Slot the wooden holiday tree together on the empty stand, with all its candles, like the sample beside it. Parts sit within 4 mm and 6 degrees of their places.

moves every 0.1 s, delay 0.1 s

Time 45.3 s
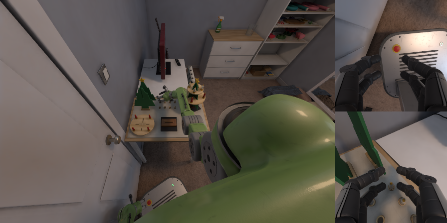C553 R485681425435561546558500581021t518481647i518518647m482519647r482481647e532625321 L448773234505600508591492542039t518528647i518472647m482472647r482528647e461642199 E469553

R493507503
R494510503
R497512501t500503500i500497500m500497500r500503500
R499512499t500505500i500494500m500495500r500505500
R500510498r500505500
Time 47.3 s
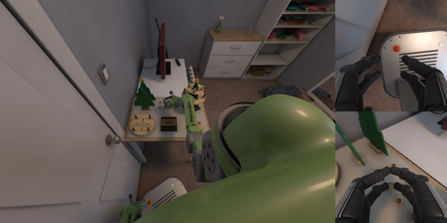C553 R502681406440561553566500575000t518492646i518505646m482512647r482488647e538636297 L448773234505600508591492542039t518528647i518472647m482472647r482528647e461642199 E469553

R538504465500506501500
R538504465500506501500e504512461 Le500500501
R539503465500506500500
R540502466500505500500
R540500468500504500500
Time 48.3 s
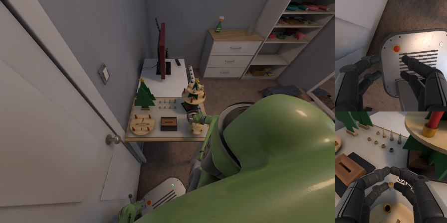C553 R548679373453560565581500558000t518492646i518505646m482512647r482488647e537641267 L448773235505600508591492542039t518528647i518472647m482472647r482528647e461641200 E469553

R543496480500507500500
R534498484500506500500
R523501489500504500500
R512502494500502499500
R504501498
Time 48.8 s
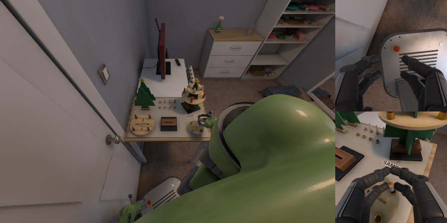C553 R564679366459560569586500550000t518492646i518505646m482512647r482488647e537640266 L448773235505600508591492542039t518528647i518472647m482472647r482528647e461641200 E469553

hold
hold
R500502501e501495501 Le497496507
R499505501
R499507501
R499508500
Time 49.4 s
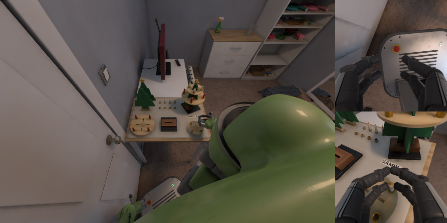C553 R564682366460560569586500550000t518492646i518505646m482512647r482488647e537641267 L448774235505600508591492542039t518528647i518472647m482472647r482528647e460642201 E469553

R500506500
R500506499
R500504499
hold
hold
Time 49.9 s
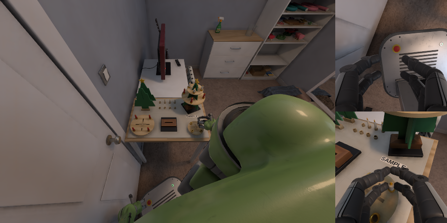C553 R564685366460560569586500550000t518492646i518505646m482512647r482488647e537641267 L448774235505600508591492542039t518528647i518472647m482472647r482528647e460642201 E469553

hold
R500500500t500499500i500500499m500497499r500504498
Rt500493500i500507500m500502499r500498499
R500498500t500490501i500512501m500506500r500494500
R499490500t500491501i500512501m500506500r500494500
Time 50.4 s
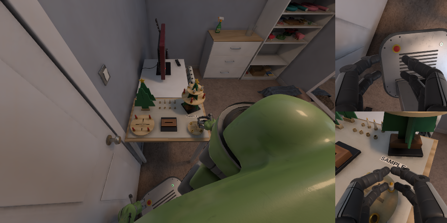C553 R564685367460560569586500550008t518487646i518510646m482514646r482486646e537641267 L448774235505600508591492542039t518528647i518472647m482472647r482528647e460642201 E469553

R499480500r500495500
R496474502499500500500
R492470506497500499500r500499500
R485465514494499497500
R479461521491497495500
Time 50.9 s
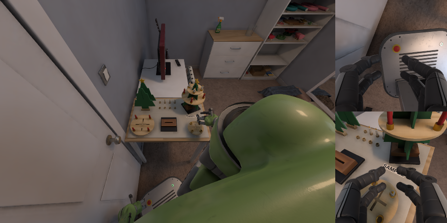C553 R560671370461564566586500551021t518482647i518518647m482518647r482481647e538638268 L448774235505600508591492542039t518528647i518472647m482472647r482528647e460642201 E469553

R477458525490497494500
R475458526490498494500
R472462526491499494500
R468468525492502495500
R464479523494506497500
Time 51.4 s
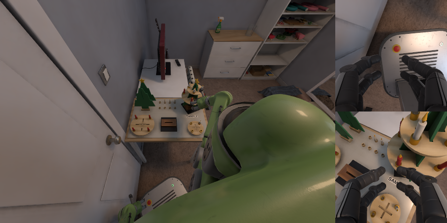C553 R546650384468579552585500552021t518482647i518518647m482518647r482481647e543630283 L448774234505600508591492542039t518528647i518472647m482472647r482528647e460642201 E469553

R461489521497508499500
R460502522500511501500
R462513525504514502500
R464523526507515502500
R466528527508515502500
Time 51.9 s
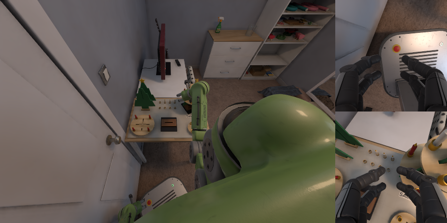C553 R525653398480578559595500532021t518482647i518518647m482518647r482481647e537631288 L448774234505600508591492542039t518528647i518472647m482472647r482528647e460642201 E469553

R467531528509516503500
R467532529509516502500
R467532529509516501500
R467532528509516501500
R467532527508516500500
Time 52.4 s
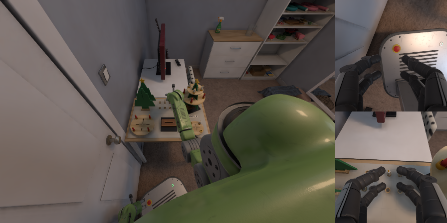C553 R505672416501567574600500499021t518482647i518518647m482518647r482481647e529634295 L448774234505600508591492542039t518528647i518472647m482472647r482528647e460642201 E469553

R468531525508515500500
R474524519507512500500
R483517512504509500500
R492508506502505500500
R499502501
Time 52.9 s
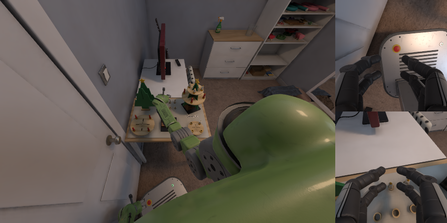C553 R495681424514561578598500482021t518482647i518518647m482518647r482481647e519631306 L448774234505600508591492542039t518528647i518472647m482472647r482528647e461642201 E469553

hold
hold
hold
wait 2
R501500499
hold
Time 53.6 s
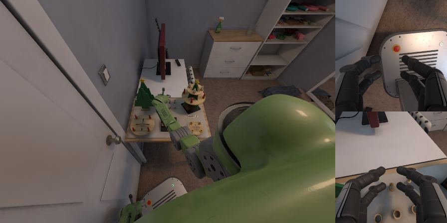C553 R496682424514561578598501482021t518482647i518518647m482518647r482481647e519631306 L448774234505600508591492542039t518528647i518472647m482472647r482528647e460642201 E469553

hold
hold
R501503504
R502508508500499499500
R502511506
R501513502t500504500i500497500m500497500r500503500
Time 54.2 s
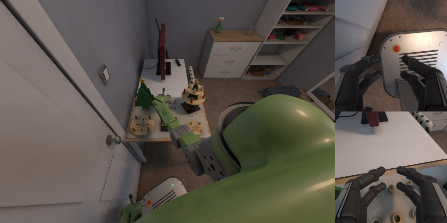C553 R496685426514561578599500483021t518482647i518518647m482518647r482481647e518630309 L448774234505600508591492542039t518528647i518472647m482472647r482528647e460642201 E469553

R500512500t500506500i500495500m500495500r500505500
R500511499m500495500r500505500
R501507498t500506500i500495500m500495500r500505500
Rt500506500i500495500m500495500r500505500
Rt500506500i500495500m500495500r500505500
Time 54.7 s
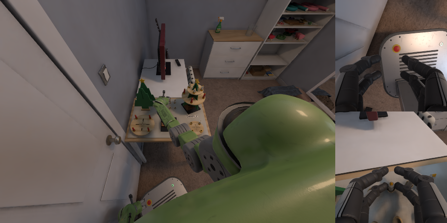C553 R496690427514561578599500483007t518490647i518512647m482513647r482487647e518630310 L448774234505600508591492542039t518528647i518472647m482472647r482528647e460642201 E469553

R500497499t500506500i500495500m500499500r500501500
R500491499i500495500
R500484499i500495500m500500499r500500499
R501481498t500503499i500497499m500494498r500506498
R502481495500498500500t500504497i500495497m500492497r500508497
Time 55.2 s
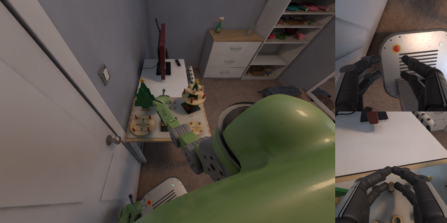C553 R496685426514561578599500483000t518495647i518508647m482513647r482487647e518630308 L448774234505600508591492542039t518528647i518472647m482472647r482528647e460642201 E469553

R504484487500494500500
R506487479501489500500t500504498
R510490472501485500500
R513492469500483500500
R515495470500482500500
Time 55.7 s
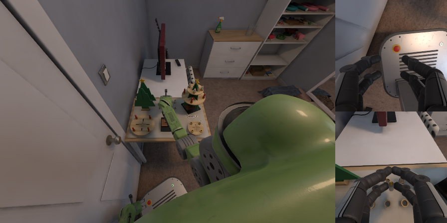C553 R500678415496561579600500505000t518496646i518508646m482512647r482488647e528636292 L448774234505600508591492542039t518528647i518472647m482472647r482528647e460642201 E469553

R517497472501481500500
R519498474501481500500e517508471
R521498474500481500500e513507475
R523500474500481500500t500503499
R526503474500481501500i500496499
